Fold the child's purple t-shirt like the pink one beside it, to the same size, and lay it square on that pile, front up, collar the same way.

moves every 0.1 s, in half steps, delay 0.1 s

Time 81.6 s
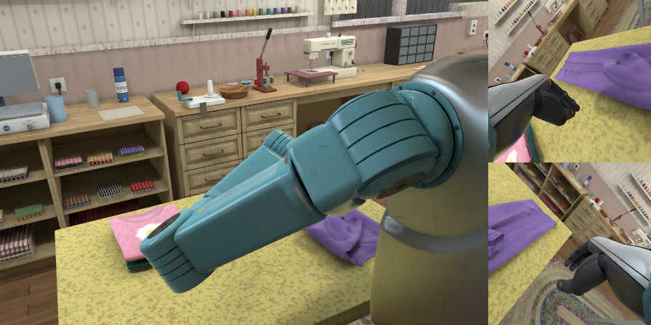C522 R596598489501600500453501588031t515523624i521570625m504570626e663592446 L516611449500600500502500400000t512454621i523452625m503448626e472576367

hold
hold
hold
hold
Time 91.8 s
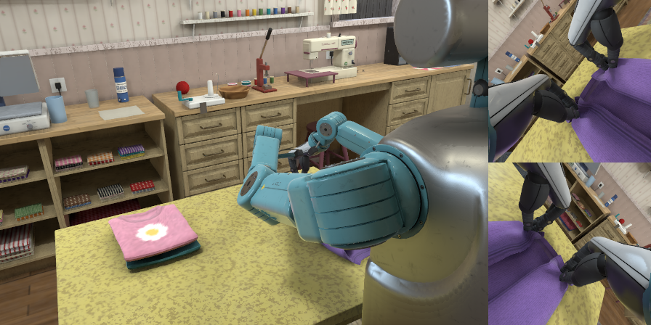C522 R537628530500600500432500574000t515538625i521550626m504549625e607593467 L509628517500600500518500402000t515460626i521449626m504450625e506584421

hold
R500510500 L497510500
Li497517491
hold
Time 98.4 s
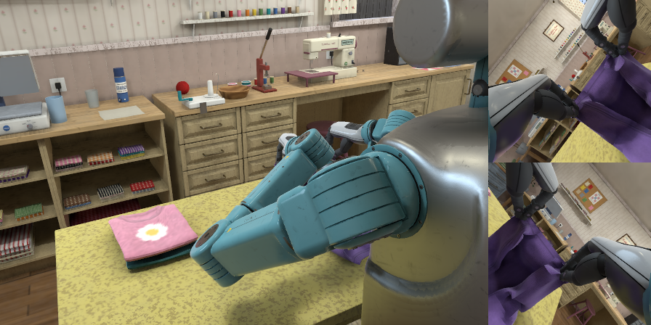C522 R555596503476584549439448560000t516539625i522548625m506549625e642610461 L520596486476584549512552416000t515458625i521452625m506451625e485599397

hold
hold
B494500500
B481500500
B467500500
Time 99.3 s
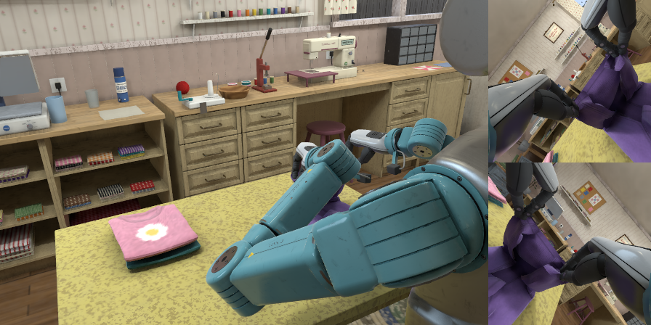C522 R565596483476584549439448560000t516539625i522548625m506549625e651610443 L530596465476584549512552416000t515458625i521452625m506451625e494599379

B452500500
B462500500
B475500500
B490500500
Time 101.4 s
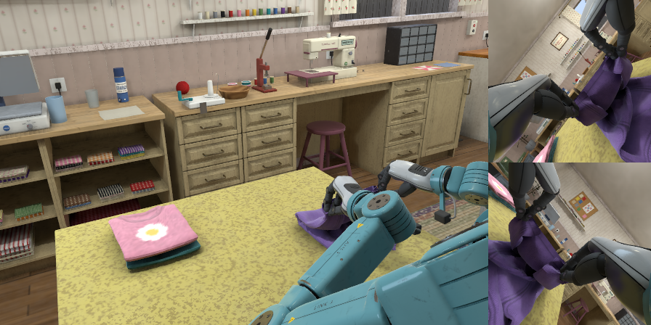C522 R578606457472577557442439554000t516539625i522548625m506549625e671617410 L544606440471577556509561421000t515458625i521452625m506451625e506608348

R504530485508500503500 L508530486508500503500
R505530486506500502500 L507530488508500503500e501512478
R504532488506500502500 L507532490505500504500e500510480
R503532490506500502500 L504532491505500504500e502512481
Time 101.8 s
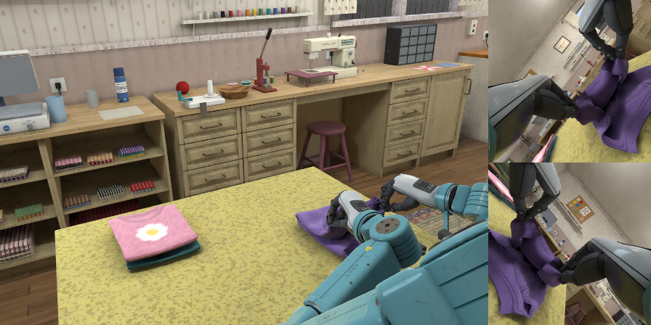C522 R579613454470574560444435551000t516539625i522548625m506549625e675619403 L545613438469574560507565424000t515458625i521452625m506451625e507611343

R504530491505500504500 L504530491506500502500e504512481
R503526492505500504500 L505526494504500501500
R502520494 L504520495503500502500
R501516496502500501500 L502514497
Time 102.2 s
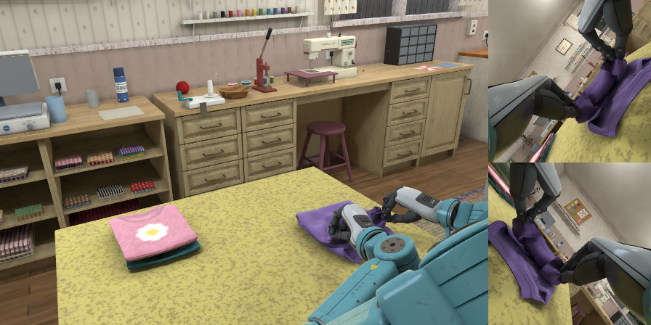C522 R579618453469571563445433549000t516539625i522548625m506549625e677621399 L546618436469571563506567426000t515458625i521452625m506451625e508612340

L501508498
hold
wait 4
R499500502 L499498502
hold
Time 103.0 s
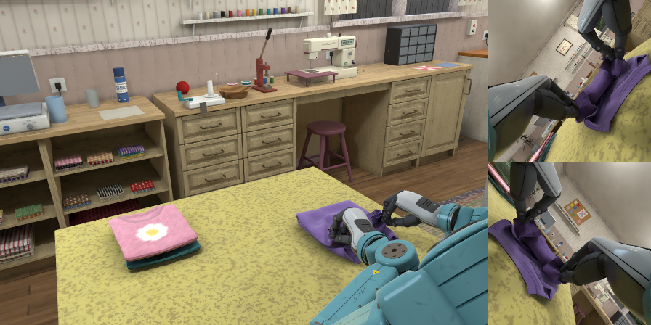C522 R579619452468571563445432549000t516539625i522548625m506549625e677621397 L546619436468571563506568427000t515458625i521452625m506451625e508613339

hold
hold
R502500497 L502502497
R503502492502500501500 L505502494503500500500
R506502489 L506502489
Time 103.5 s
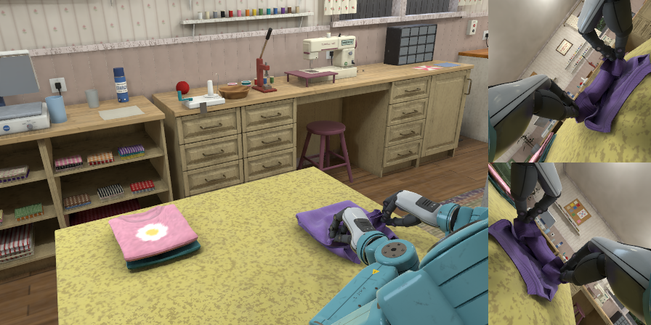C522 R579619452468571563445432549000t516539625i522548625m506549625e678622397 L546619436468571563506568427000t515458625i521452625m506451625e508613339

R508502486503500500500 L506502485502500501500
R509502484 L508502483502500501500
R508502483502498501500 L508502483
R509502484e514498491 L506504485502500501500
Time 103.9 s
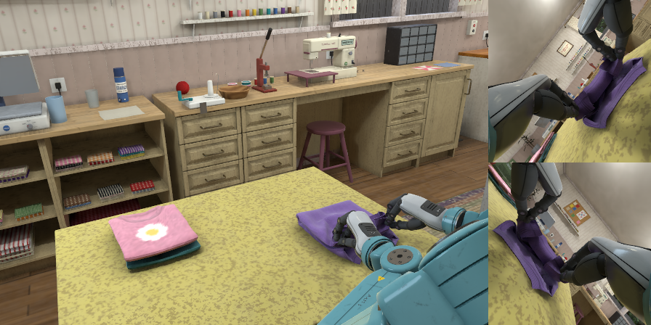C522 R581620449468570564445431548000t516539625i522548625m506549625e679622394 L548619433468570564506569428000t515458625i521452625m506451625e509614337

R509504484502500501500e514498491 L506504485
R508502483 L508504483502500501500
R506502485503500500500 L508502483
R507502488 L505502486502500501500
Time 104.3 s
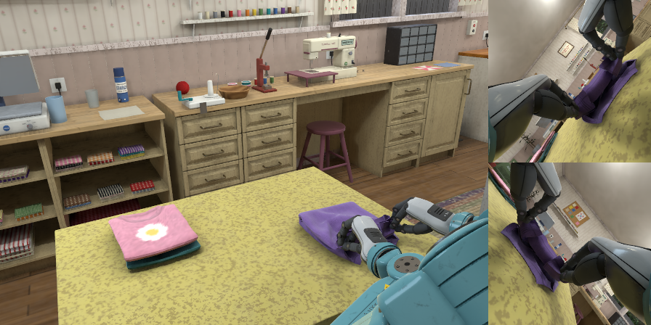C522 R583620446467569565446430547000t516539625i522548625m506549625e683622391 L550620429468569565505570429000t515458625i521452625m506451625e510616334

R504502491502500501500 L503502492
hold
L501500498
hold
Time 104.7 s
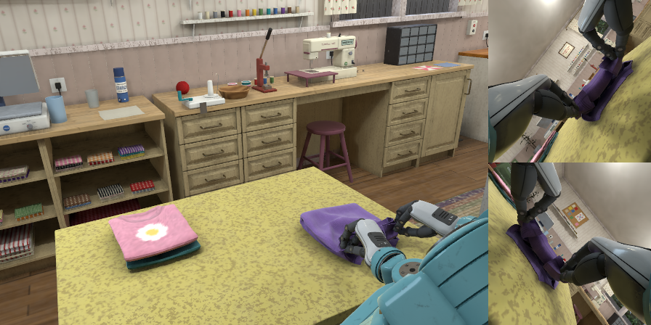C522 R584620444467568566446430546000t516539625i522548625m506549625e683622390 L550620428467568565505570429000t515458625i521452625m506451625e510616333

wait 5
Rt503530486i497484492m499492495 Lt504471486i498517491m499508495
Rt501515493i498496497m498501498 Lt502486493i499502498m498499498
Rt500497498i500511500m499512500 Lt501506498i501489500m499488500
Rt500488500i500517501m499516501 Lt501513500i501485501m499485501
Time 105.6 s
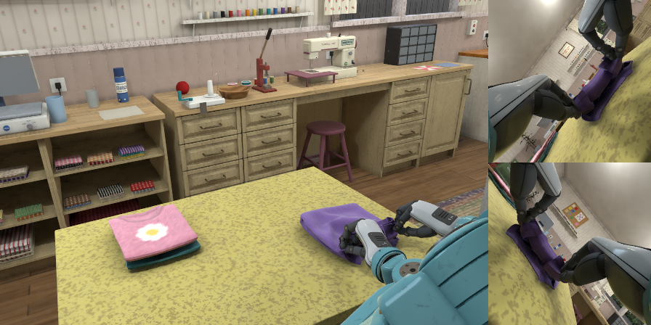C522 R584620444467568566446430546000t515539625i521549625m505550625e683622390 L550620428467568565505570429000t514457625i521451625m505450624e510616333

Rt501486500i500517500m500516501 Lt501518500m499485501
Rt500490500i500510500m500508500 Lt500512501i499491501m499492501
Rt500497500i500503500m500502500 Lt500505500m500498500
Ri500499500 Li500498499
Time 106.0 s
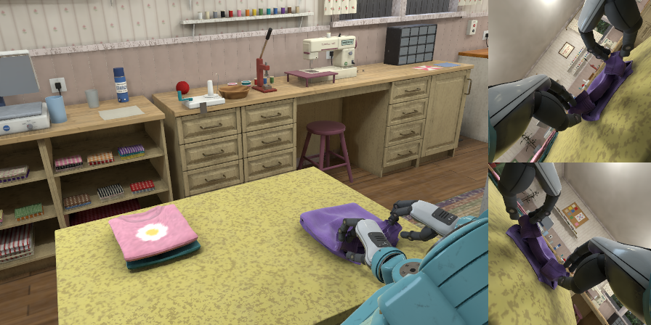C522 R584620444467568566446430546025t515527624i521567625m504567625e683622390 L550620428467568565505570429023t515472624i522436626m504433625e510616333

hold
hold
R501500498 L501500498
R502498497498500499500 L501498496
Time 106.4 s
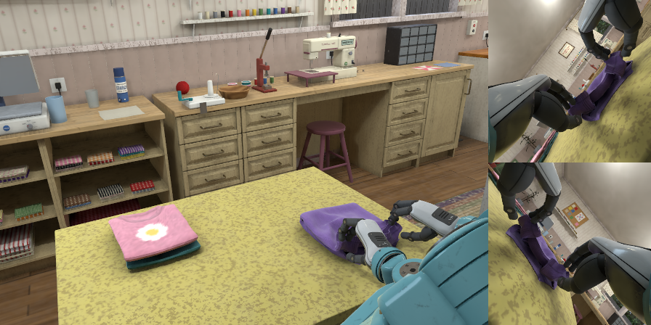C522 R584620444467568566446430546024t515527624i521566625m504566625e684622390 L550620428467568565505570429025t515473624i521434625m504434625e510616333

R504496495 L502496494498500499500
R503494492496500499500 L503494492497500498500
R506494489494500498500 L506492489495500496500e499498504
R508490486492500497500 L506490485492500497500e498498506
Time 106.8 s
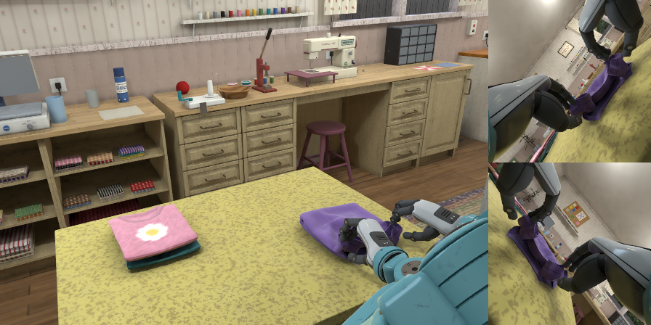C522 R585619442468570564445432548024t515527624i521566625m504566625e684622390 L551619426469570564506569428025t515473624i521434625m504434625e510616333

R507488488491500496500 L505490486491500496500e501498508
R503486492488500493500 L505486494489500494500
R500484497483500492500 L501482498485500494500
R499480502482500491500 L499480502482498491500
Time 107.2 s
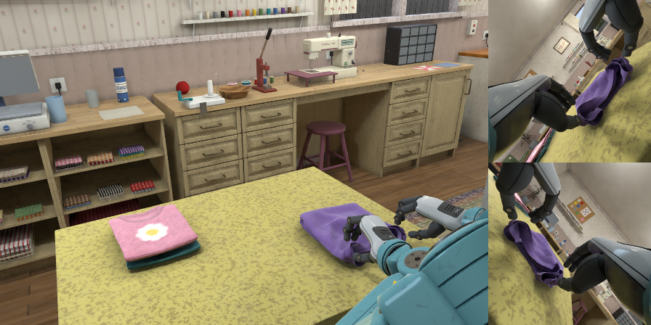C522 R586617440471576558442438553024t515527624i521566625m504566625e683621392 L552617424471576559508563423025t515473624i521434625m504434625e510616335

R498476503482500491500 L499478504482498491500
R495476504482500491500 L501476506480500490500
R495476504480500490500 L501476506480500490500
R496478505480500490500 L498480506480500490500
